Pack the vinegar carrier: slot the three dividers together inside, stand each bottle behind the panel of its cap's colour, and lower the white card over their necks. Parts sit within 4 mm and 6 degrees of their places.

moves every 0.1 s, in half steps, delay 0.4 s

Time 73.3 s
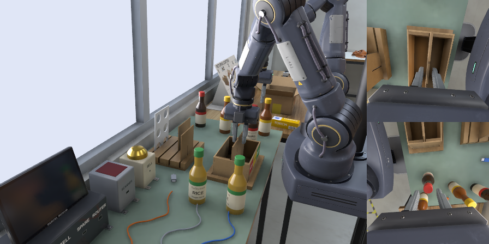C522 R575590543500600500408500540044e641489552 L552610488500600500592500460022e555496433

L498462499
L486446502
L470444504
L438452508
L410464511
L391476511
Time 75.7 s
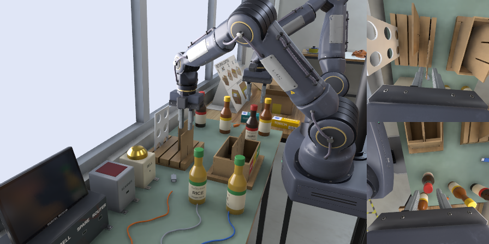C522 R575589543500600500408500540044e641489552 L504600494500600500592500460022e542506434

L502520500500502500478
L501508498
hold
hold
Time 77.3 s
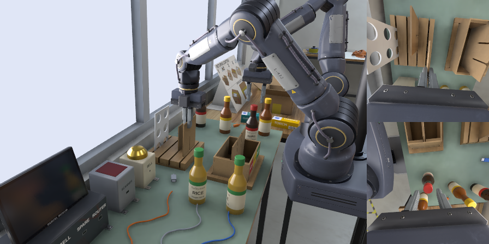C522 R575589543500600500408500540044e641489552 L507596493500600501592500461003e544504433

L552470485500438498500
L553472482500438498500
L557472481500436500500
L559474481500436500500
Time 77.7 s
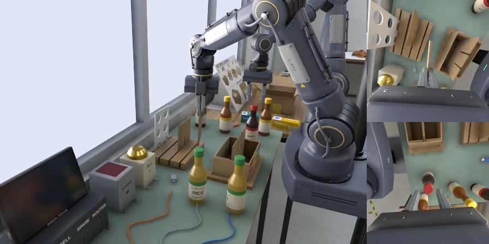C522 R575589543500600500408500540044e641489552 L518585490499600501600501492003e555496427

L560474483500436500500
L558474483500438500500
L557476481500438500500
L557478481500438498500
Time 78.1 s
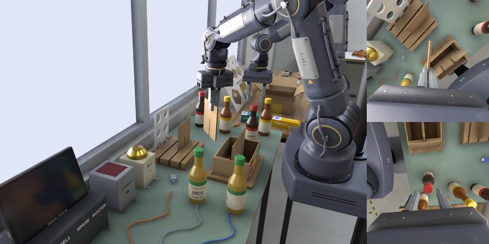C522 R575589543500600500408500540044e641489552 L528579487500600501593500536003e564491423

L558482483500440498500
L554494484500456500500
L549506483500472500500
L536516487
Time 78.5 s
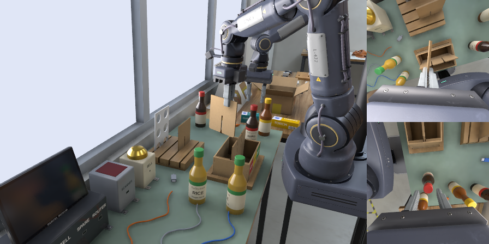C522 R575589543500600500408500540044e640489552 L540574483499600500569500573003e574488418

L517520496
L504516499
hold
hold
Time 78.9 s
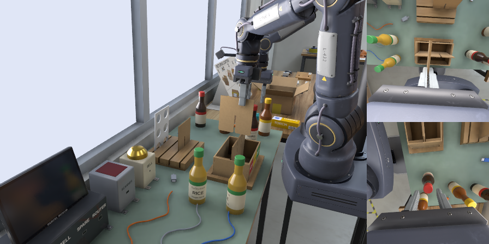C522 R575590543500600500408500540044e640489552 L551573480499600500542500591003e580487412

hold
L502508500
L502516501
L502522500
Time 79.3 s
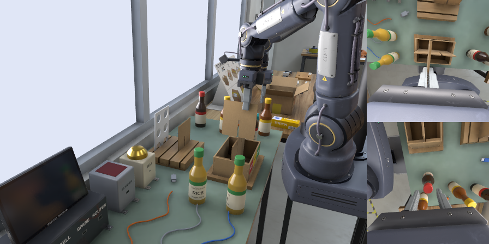C522 R575589543500600500408500540044e640489552 L553576479500600500540500591003e580487412

L502524500
L502538500
L502552500
L501554498
L501552498
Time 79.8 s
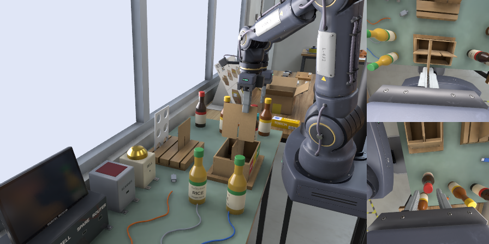C522 R575589543500600500408500540044e640489552 L553579480500600500540500591003e579487414

L502550500
L502550500
L502558500
L501564498
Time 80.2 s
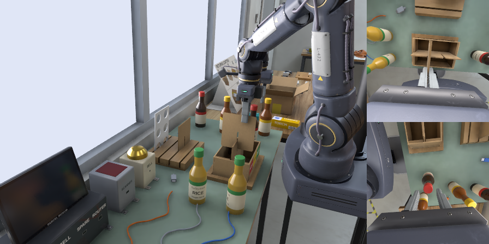C522 R575590543500600500408500540044e640489552 L553589480500600500540500591003e575488418

L503554497
L502536500
L502524500
L502516500
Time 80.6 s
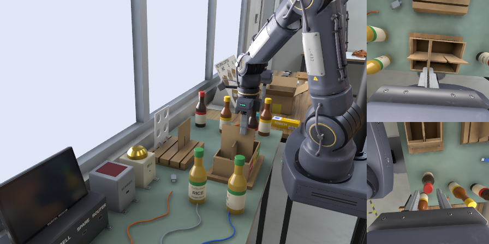C522 R575589543500600500408500540044e640489552 L553600480500600500540500591003e570489424

hold
L501502498
hold
hold
